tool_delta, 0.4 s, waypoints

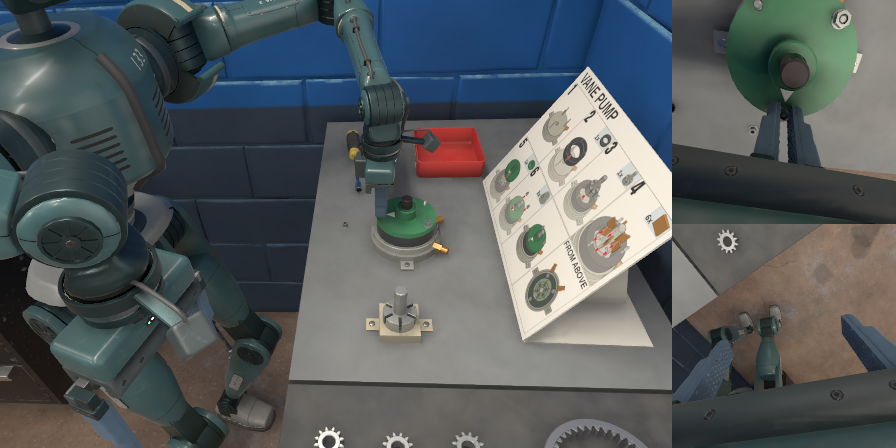R -180 391 235, 0 100 0, -37 0 -93, 110. L 54 557 679, 0 100 -1, -15 -1 -99, 9. Base. Camera 636, -4 66 75, 100 6 0

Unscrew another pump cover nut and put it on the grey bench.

R500500500 L500500501500500393491 B500500500
